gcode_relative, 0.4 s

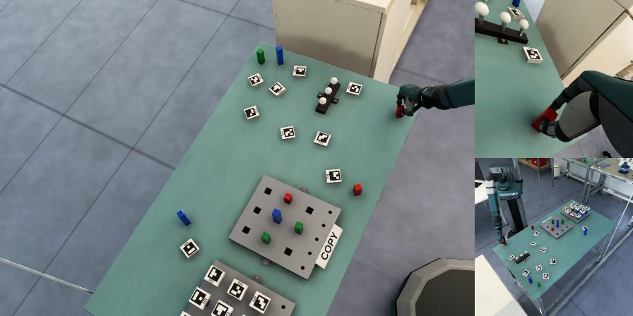R 700 -1 45, 2 12 -99, 98 -19 0, 7, tips 15 30 124, 15 61 126, 6 44 70. Base. Camera 120 678 1322, 47 -7 -88, -40 -90 -15

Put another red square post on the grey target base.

G91 G1 X-31.5 Y70.3 Z24.6 A0.1 B-0.1 C6.7 S0.0
M100 (middle) 0.1 0.2 -3.3
